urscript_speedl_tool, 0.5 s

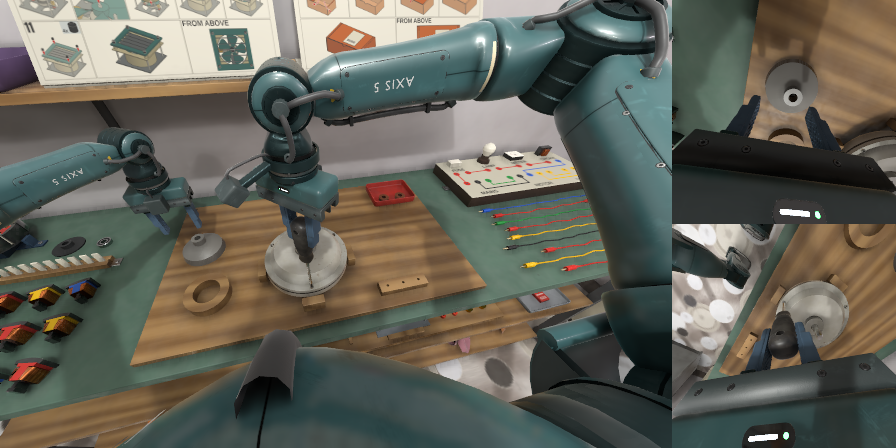R -56 277 257, 0 100 0, -87 0 50, 31. L -388 397 399, 0 100 1, 95 0 30, 64. Base. Camera 517, 0 70 71, 100 0 0

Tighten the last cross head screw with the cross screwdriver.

speedl(in_tool([0.000, 0.000, -0.020, 0.00, 0.00, -0.62]), a=5) # right
rq_move(205) # right
speedl(in_tool([0.000, 0.000, 0.000, 0.00, 0.00, 0.00]), a=5) # left
rq_move(107) # left
set_base([0.000, 0.000, 0.000])
